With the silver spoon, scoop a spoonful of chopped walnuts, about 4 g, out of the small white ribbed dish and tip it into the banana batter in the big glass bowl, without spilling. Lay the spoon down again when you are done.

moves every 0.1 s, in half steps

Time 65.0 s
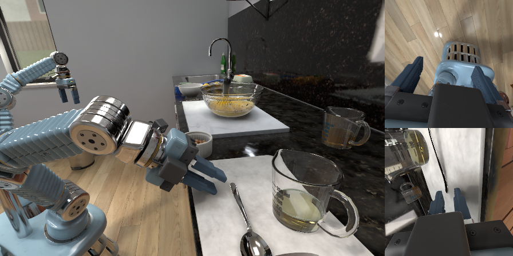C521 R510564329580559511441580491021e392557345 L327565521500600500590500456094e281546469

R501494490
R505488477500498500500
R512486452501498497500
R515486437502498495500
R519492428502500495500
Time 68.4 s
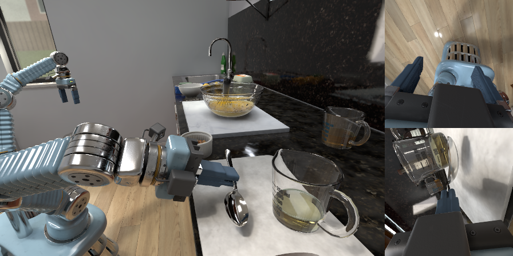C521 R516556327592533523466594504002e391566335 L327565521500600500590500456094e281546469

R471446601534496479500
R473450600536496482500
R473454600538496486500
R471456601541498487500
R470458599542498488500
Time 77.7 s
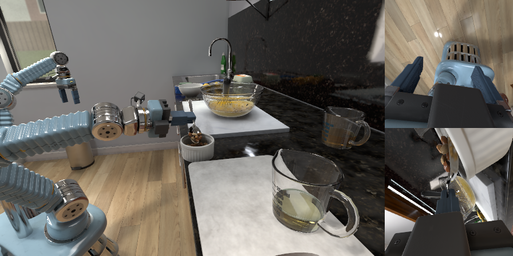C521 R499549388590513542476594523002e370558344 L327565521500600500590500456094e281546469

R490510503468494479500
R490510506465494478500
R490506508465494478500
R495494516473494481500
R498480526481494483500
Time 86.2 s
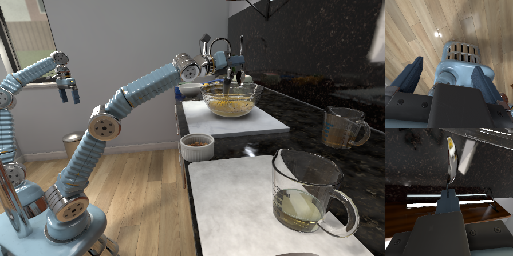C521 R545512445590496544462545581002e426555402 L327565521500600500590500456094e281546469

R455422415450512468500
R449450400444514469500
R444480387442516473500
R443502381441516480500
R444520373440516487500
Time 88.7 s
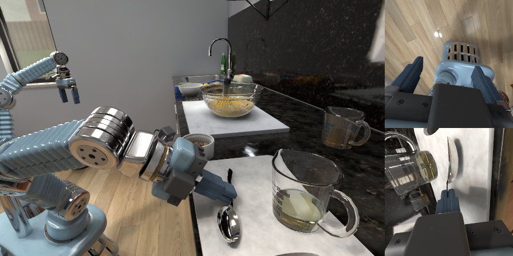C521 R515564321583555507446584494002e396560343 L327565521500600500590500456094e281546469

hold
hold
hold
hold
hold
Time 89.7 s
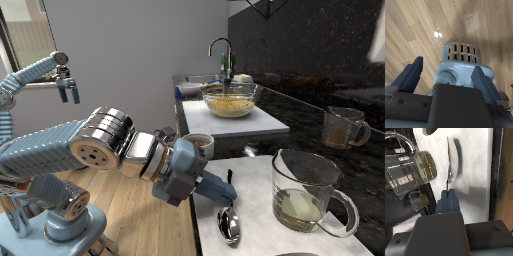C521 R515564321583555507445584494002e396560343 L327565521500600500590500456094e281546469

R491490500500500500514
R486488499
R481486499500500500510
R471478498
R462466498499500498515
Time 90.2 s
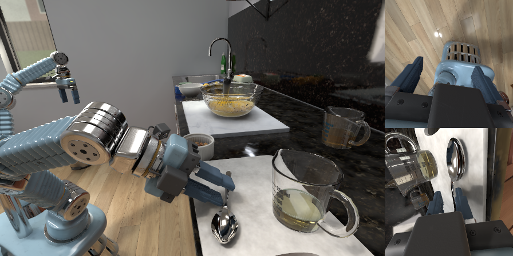C521 R511562321583555507445584494026e393559343 L327565521500600500590500456094e281546469

R449448494501500497500
R440432494501500497515
R435420495502500495500
R438416495502500495505
R450428496500500496500
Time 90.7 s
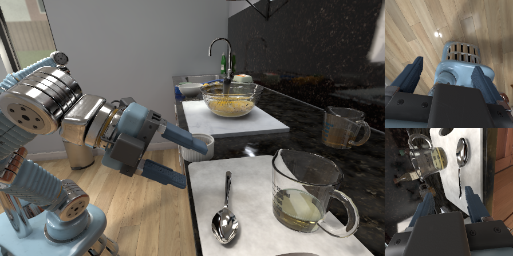C521 R497546320585552506448585495060e386556345 L327565521500600500590500456094e281546469

R462446498500500496500
R479470500
hold
hold
R497496499
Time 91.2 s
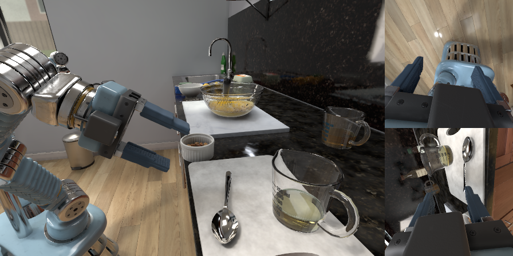C521 R493539319586550506450586495060e385555347 L327565521500600500590500456094e281546469

R497496499
hold
hold
hold
hold
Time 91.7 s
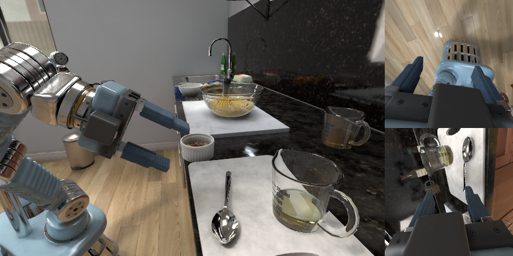C521 R493539319586550506450586495060e385555347 L327565521500600500590500456094e281546469

hold
hold
hold
hold
hold
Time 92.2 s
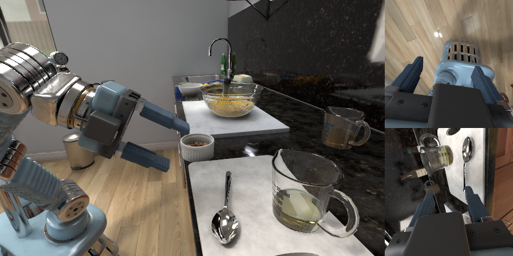C521 R493539319586551506450586495060e385555347 L327565521500600500590500456094e281546469

hold
hold
hold
hold
hold
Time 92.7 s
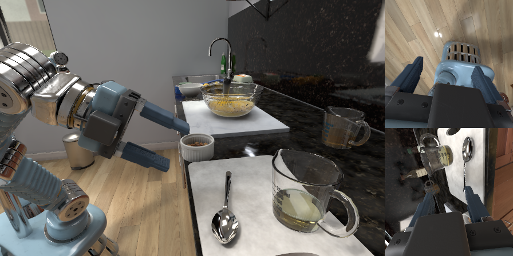C521 R493539319586550506450586495060e385555347 L327565521500600500590500456094e281546469

done
